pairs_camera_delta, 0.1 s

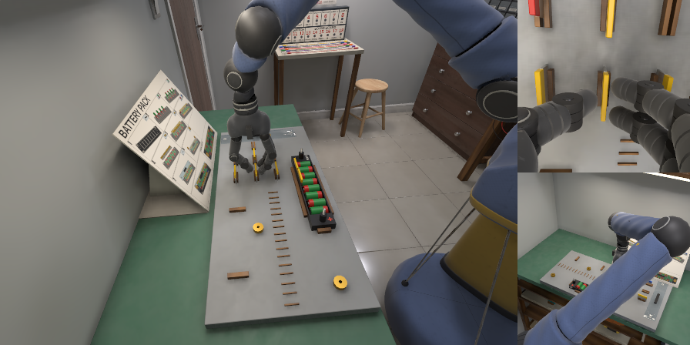R -11 -21 717, 11 75 65, 99 -13 -1, 11, tips 0 -17 177, 15 16 178, -15 16 178. Base. Camera 1332, -5 -77 -64

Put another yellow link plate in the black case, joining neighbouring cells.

position x=+1 y=+4 z=+4 rotation rx=+0.0 ry=+0.0 rz=+0.0 grip=-9 thumb thumb_x=+0 thumb_y=+5 thumb_z=+0 index index_x=+0 index_y=-4 index_z=+0 middle middle_x=+0 middle_y=-3 middle_z=+0 | base forward=+0 left=+0 turn_left=+0.0
